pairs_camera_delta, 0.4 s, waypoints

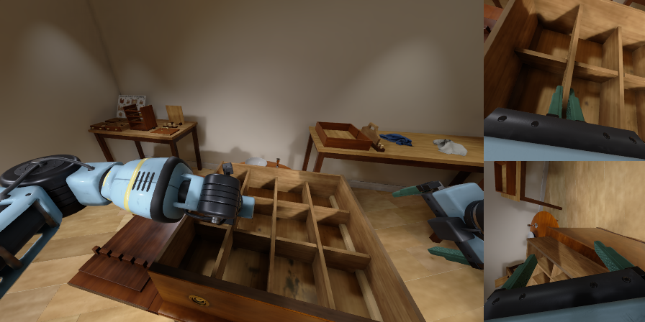R 379 128 346, 15 32 93, 29 89 -35, 110. L -13 147 487, 13 39 91, 98 11 -19, 9. Base. Head 13 30. Camera 1353, 0 -87 -50

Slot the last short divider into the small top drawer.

R: position x=+0 y=+0 z=+0 | L: position x=+0 y=+9 z=+5 grip=-9 | base forward=+0 left=+0 turn_left=+0.0
